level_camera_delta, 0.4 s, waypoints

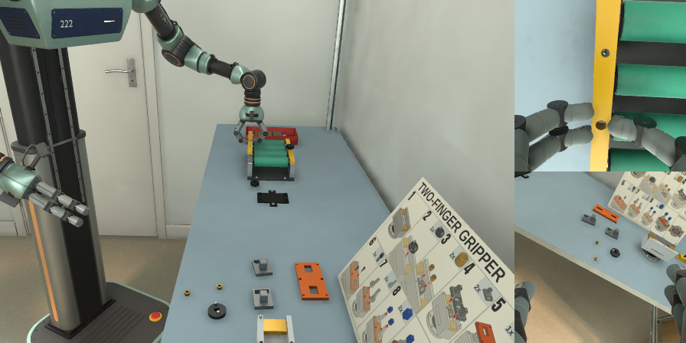R -333 403 688, 83 56 7, 35 -41 -84, 126, tips 0 -75 146, 12 74 147, -12 74 147. L -10 516 1421, -3 100 0, 100 3 1, 11, tips 0 15 129, 12 -13 130, -12 -13 130. Base. Camera 1406, 1 41 91, 100 -3 0

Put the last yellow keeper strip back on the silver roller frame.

R500500500 L500504500501500500489t500493497i500506498m500506497 B500500500
